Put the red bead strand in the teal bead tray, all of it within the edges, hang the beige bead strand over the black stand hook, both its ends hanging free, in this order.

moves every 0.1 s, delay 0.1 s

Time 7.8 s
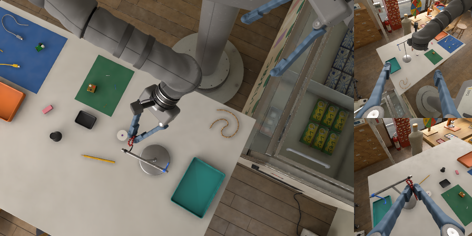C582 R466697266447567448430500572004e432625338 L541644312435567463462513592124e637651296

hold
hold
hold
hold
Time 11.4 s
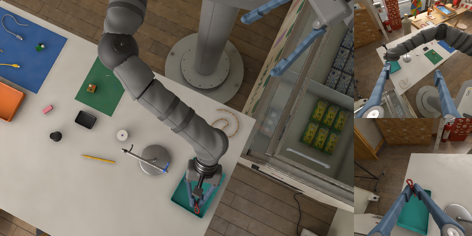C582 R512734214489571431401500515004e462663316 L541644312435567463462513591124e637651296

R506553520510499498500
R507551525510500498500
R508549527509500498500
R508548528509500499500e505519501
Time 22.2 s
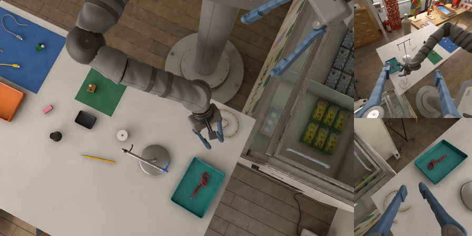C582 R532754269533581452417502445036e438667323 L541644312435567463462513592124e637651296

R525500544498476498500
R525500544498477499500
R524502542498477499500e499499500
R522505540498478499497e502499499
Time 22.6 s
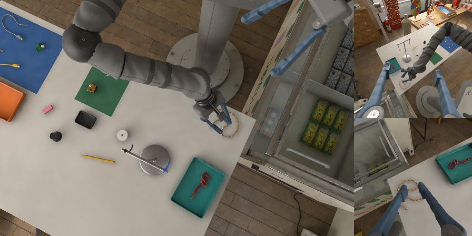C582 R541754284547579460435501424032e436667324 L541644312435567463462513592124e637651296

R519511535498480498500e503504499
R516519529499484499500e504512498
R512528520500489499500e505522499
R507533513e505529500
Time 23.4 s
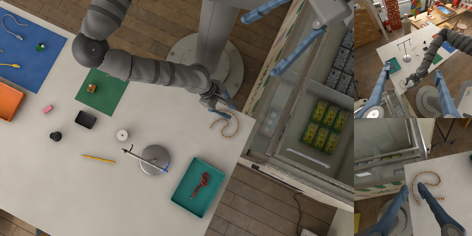C582 R548769296556578471453500412029e439678324 L541644312435567463462513592124e637651296

R500502500
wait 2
R500501500500500500492
R500503501
R501505502
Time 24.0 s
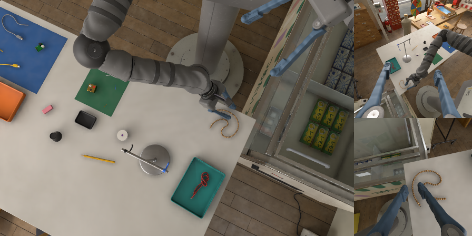C582 R548770296555578471453500412029e439679324 L541644312435567463462513592124e637651296

R500507501
R500507500e498512503
R500507500e497514504
R500507501e497515505
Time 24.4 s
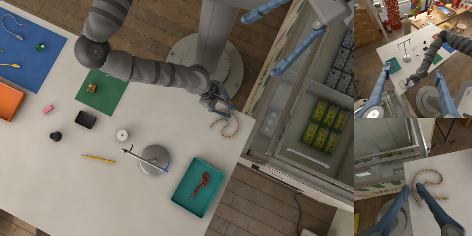C582 R548772297556578471453500412021e438682325 L541644312435567463462513592124e637651296

R500507500
R500500500e501498499
hold
hold
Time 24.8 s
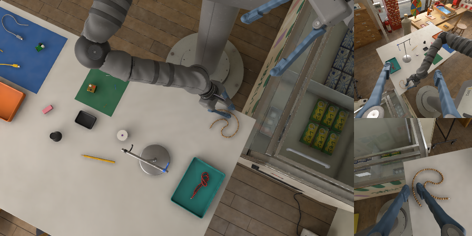C582 R548773297556578471453500412020e438683325 L541644312435567463462513592124e637651296

hold
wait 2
R500501500500500500493
R500502500500500500480
hold
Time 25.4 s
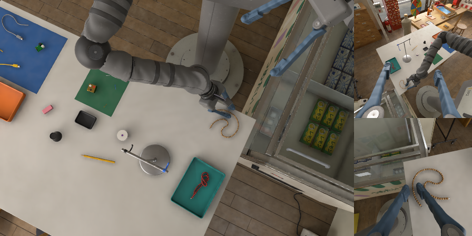C582 R548773297556578471453500412020e438683325 L541644312435567463462513592124e637651296

hold
hold
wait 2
R500495500
R500488500
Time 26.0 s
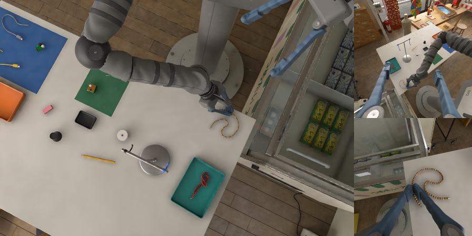C582 R548773297555578471453500412002e438683325 L541644312435567463462513592124e637651296

R499477499
R499468499
R497461498e495466498
R496456498500500500500e494461499
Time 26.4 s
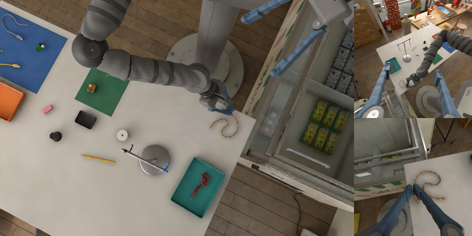C582 R547765297555578470453500412002e436676324 L541644312435567463462513592124e637651296

R494451497500503500500e491460502
R492448496499506499500e489462505
R490444495498509499500e487464508
R489442494498511498500e487464510
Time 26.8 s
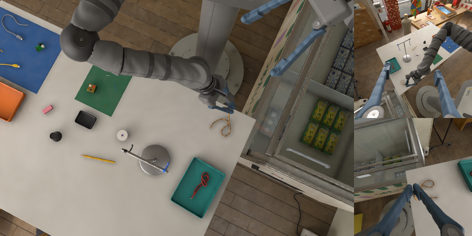C582 R545748295555577467449500414002e433663326 L541644312435567463462513592124e637651296

R487439493498512498500e486463512
R486438493498512498500e487461514
R484436492498512498500e487459516
R484436492498512498500e488459518
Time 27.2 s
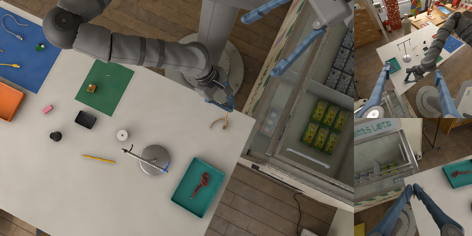C582 R541727293551575458438499422002e428650330 L541644312435567463462513592124e637651296

R482437491498512498500e488459520
R480439491498512499500
R477442490498513499500
R475445489498513499500
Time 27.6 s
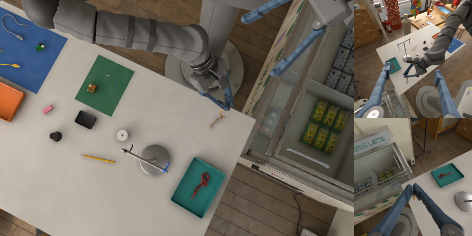C582 R534706290546573449427498432002e424636338 L541644312435567464462513592124e637651296

R472451487497513498500
R468456486497513498500e484478526
R463465485497514498500e482483527
R459471484497514498500
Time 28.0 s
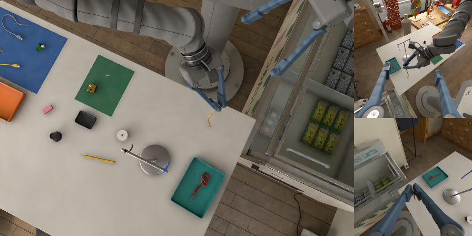C582 R524689286539570440417498444002e418628347 L541644312435567463462513592124e637651296

R454478483498513499500
R450483481498511499500
R446487480498509499500
R443491478498508499500
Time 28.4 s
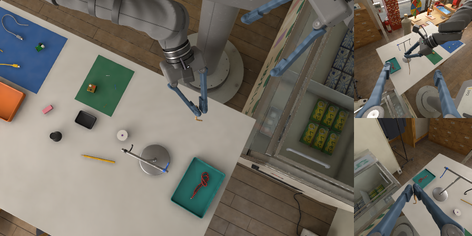C582 R508681280531568434410499456002e410629356 L541644312435567463462513592124e637651296

R442494476499508499500e475511529
R442496474499508499500
R445497473499508499500
R449498472499507499500
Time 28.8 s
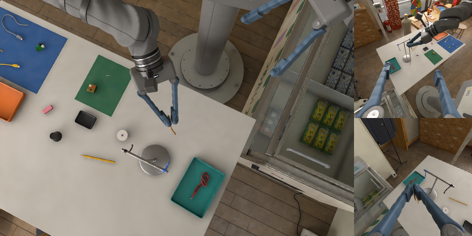C582 R489679272526566430406500465002e402633365 L541644312435567463462513592124e637651296

R455499473498507500500
R461499474498507500500
R467500477498506500500
R473500479499505499500e499503501
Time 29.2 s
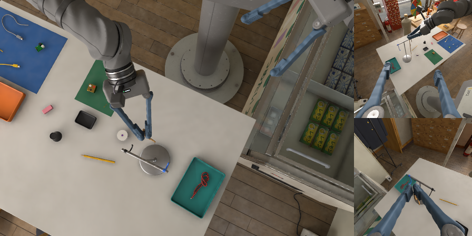C582 R473679263521565427404500472002e399637368 L541644312435567463462513592124e637651296

R480500482
R486500484
R492500488
R495500492
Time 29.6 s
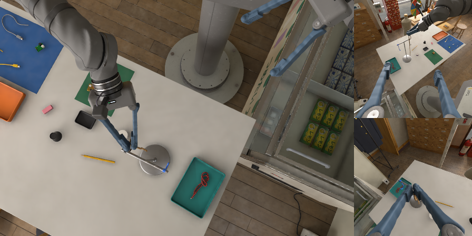C582 R467679257519565426403501475002e399637368 L541644312435567463462513592124e637651296

R498499496
hold
hold
hold
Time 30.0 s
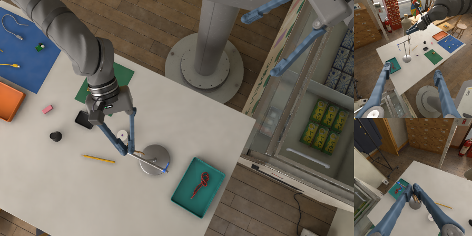C582 R466679255519565426403500476002e399638367 L541644312435567463462513592124e637651296

hold
hold
hold
hold
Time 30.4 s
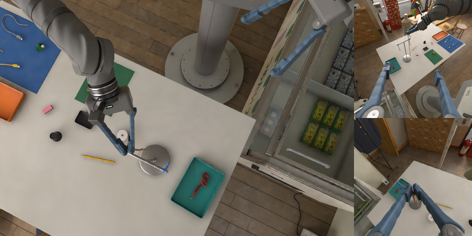C582 R466679255519565426403500476002e399638367 L541644312435567463462513592124e637651296

hold
hold
hold
hold
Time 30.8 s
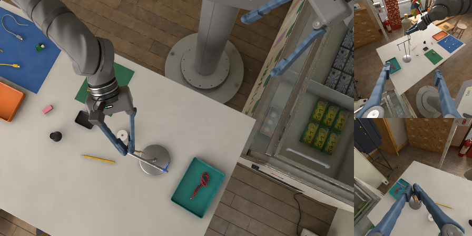C582 R466679255519565426403500476002e399638367 L541644312435567463462513592124e637651296

hold
hold
hold
hold
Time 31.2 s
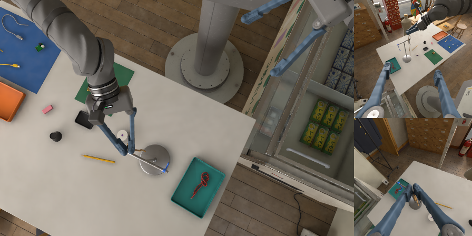C582 R466679255519565426403500476002e399638367 L541644312435567463462513592124e637651296

hold
hold
hold
hold
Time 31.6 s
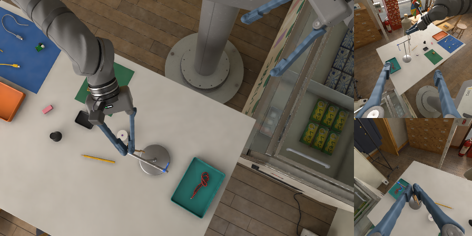C582 R466679255519565426403500476002e399638367 L541644312435567463462513592124e637651296

hold
hold
hold
hold
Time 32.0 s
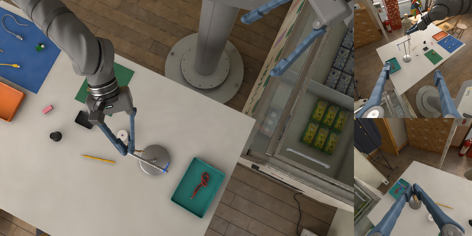C582 R466679255519565426403500476002e399638367 L541644312435567463462513592124e637651296

hold
hold
hold
hold
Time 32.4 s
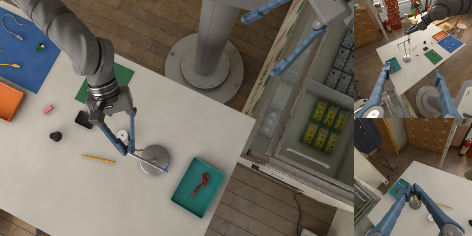C582 R466679255519565426403500476002e399638367 L541644312435567463462513592124e637651296

hold
hold
hold
R493500503
R485501507
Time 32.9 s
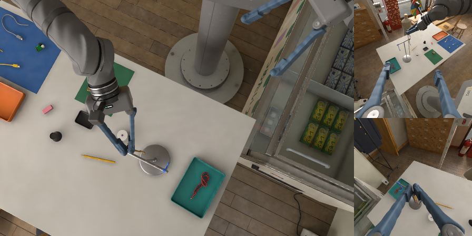C582 R466679255519565426403500476002e399638367 L541644312435567463462513592124e637651296

R475502511
R467504514501500500500
R462507514
R458512512e486513529
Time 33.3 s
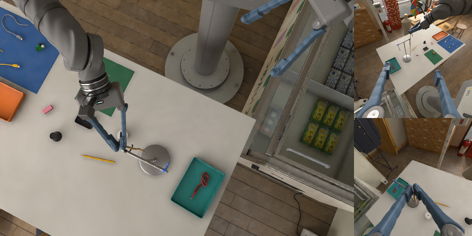C582 R457679259519565426403500476002e394642375 L541644312435567463462513592124e637651296

R454520506501500501500
R451528499501500501500
R454536491
R459543485501500500500
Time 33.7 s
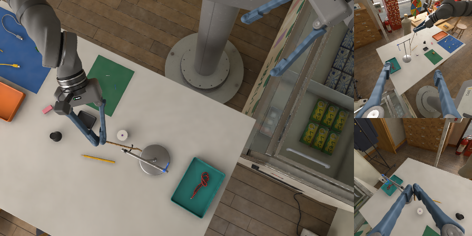C582 R442686261519566427403500475002e390648383 L541644312435567463462513592124e637651296

R468549484501500500500
R475554487
R485559493501501501500e500517493
R494561497e500516492
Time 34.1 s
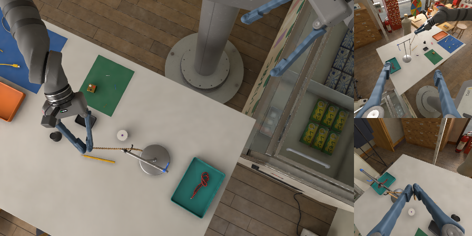C582 R431703256519567428403501475002e390655381 L541644312435567463462513591124e637651296

R506560500501500501500
R515559502
R525555503501500500500
R533550503501500500500
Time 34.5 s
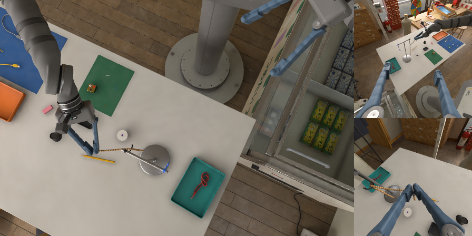C582 R433724256518568429403500475002e390661377 L541644312435567463462513592124e637651296

R539542503
R540535503
R535525503e508514482
R526517502e506509486
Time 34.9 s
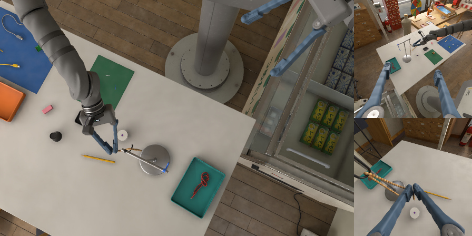C582 R445738257518569429403500475002e393668370 L541644312435567463462513591124e637651296

R516508501500500500500e504504491
Re502503496
hold
R500500500
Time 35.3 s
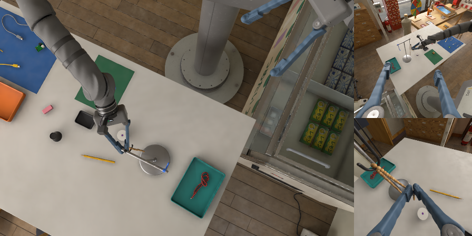C582 R451742257518569429403500475002e394669368 L541644312435567463462513592124e637651296

hold
hold
hold
hold
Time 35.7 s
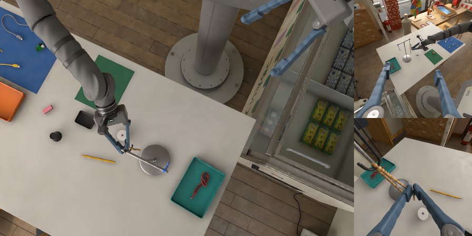C582 R451742257518569430403500475002e394669368 L541644312435567463462513592124e637651296

hold
hold
hold
hold
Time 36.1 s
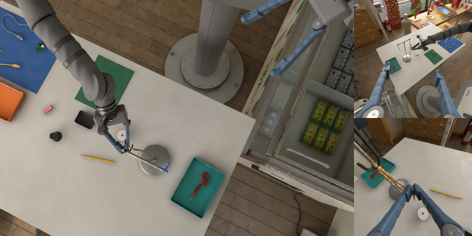C582 R451742257518569430403500475002e394669368 L541644312435567463462513592124e637651296

hold
hold
hold
hold
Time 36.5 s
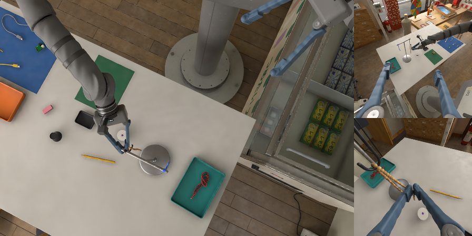C582 R451741257518569430403500475002e394669368 L541644312435567463462513592124e637651296

hold
hold
hold
hold
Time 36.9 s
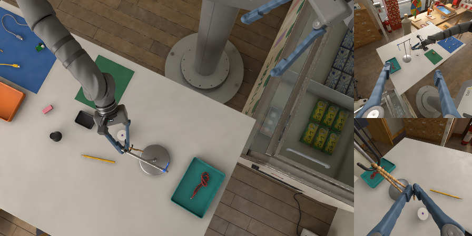C582 R451741257518569430403500475002e394669368 L541644312435567463462513592124e637651296

hold
hold
hold
hold
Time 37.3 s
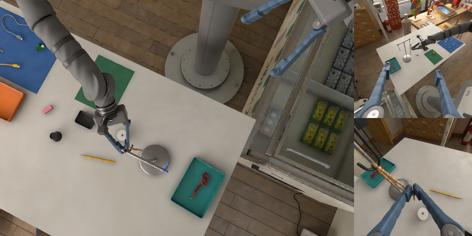C582 R451741257518569430403500475002e394669368 L541644312435567463462513592124e637651296

hold
hold
hold
hold
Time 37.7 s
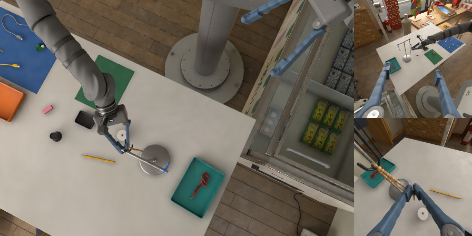C582 R451741257518569430403500475002e394669368 L541644312435567463462513592124e637651296

hold
hold
hold
hold
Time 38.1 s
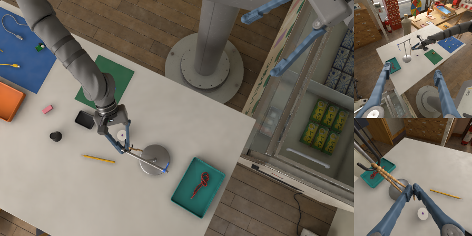C582 R451741257518569430403500475002e394669368 L541644312435567463462513592124e637651296

hold
hold
hold
hold
